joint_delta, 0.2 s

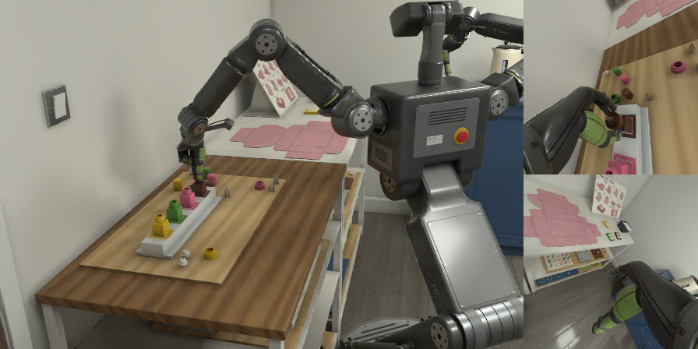R joints -1 114 33 122 -78 74 -136, 383 -306 313, 0 0 -100, 100 0 0, 96, tips 15 -12 123, 21 106 124, 4 106 125, -13 107 122, -28 104 102. L joints -12 139 -63 98 48 41 67, 292 599 117, 0 0 -100, -99 10 0, 34, tips 15 -22 124, 24 -72 125, 6 -71 125, -10 -41 65, -21 -38 59. Torso joints 344. Base. Camera -1220 925 707, 88 -31 -36, -34 -94 -3

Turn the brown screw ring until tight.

L497494502488488515495495t499500500i500499500m500499500r500500499l500500500 B500500500
